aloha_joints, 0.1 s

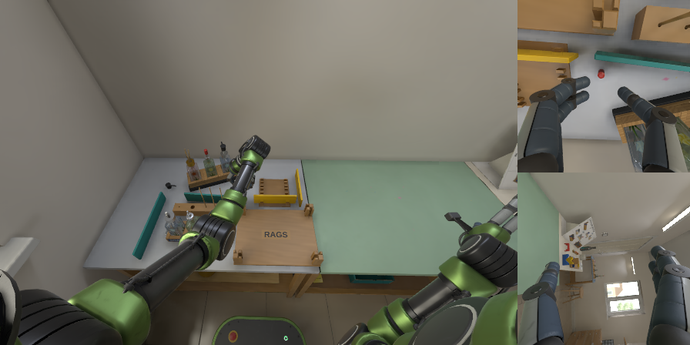R joints 53 -1 141 1 -88 0, 392 -625 344, 61 -79 4, -2 3 100, 126, tips 0 -75 146, 12 74 147, -12 74 147. L joints -19 40 63 -41 -111 -85, 663 93 95, 0 1 -100, 2 100 1, 40, tips 0 29 145, 12 -27 146, -12 -28 146. Torso joints 561. Base. Camera 112 0 805, 66 2 -75, 3 -100 0
[-0.330, 0.697, 1.099, -0.721, -1.942, -1.477, 0.32, 0.000, 0.029, 0.145, 0.012, -0.027, 0.146, -0.012, -0.028, 0.146, 0.922, -0.009, 2.458, 0.012, -1.537, -0.006, 1.00, 0.000, -0.075, 0.146, 0.012, 0.074, 0.147, -0.012, 0.074, 0.147, 0.561, 0.000, 0.000, 0.000]

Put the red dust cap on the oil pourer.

[-0.332, 0.704, 0.977, -0.691, -1.867, -1.380, 0.32, 0.000, 0.029, 0.146, 0.012, -0.028, 0.146, -0.012, -0.028, 0.146, 0.922, -0.009, 2.457, 0.012, -1.536, -0.006, 1.00, 0.000, -0.075, 0.146, 0.012, 0.074, 0.147, -0.012, 0.074, 0.147, 0.561, 0.000, 0.000, 0.000]
